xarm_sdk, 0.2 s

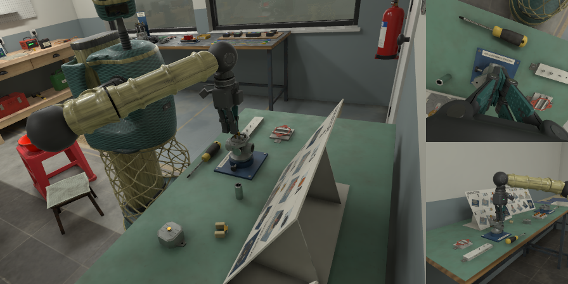R 665 -260 131, 0 0 -100, 3 100 0, 0. Camera 1047 -979 574, -46 73 -51, 88 46 -13
arm.set_servo_cartesian([664.8, -259.7, 130.5, -179.8, -0.1, 178.4])
arm.set_gripper_position(0)

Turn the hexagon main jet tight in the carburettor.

arm.set_servo_cartesian([668.7, -272.3, 130.2, -180.0, 0.0, 178.4])
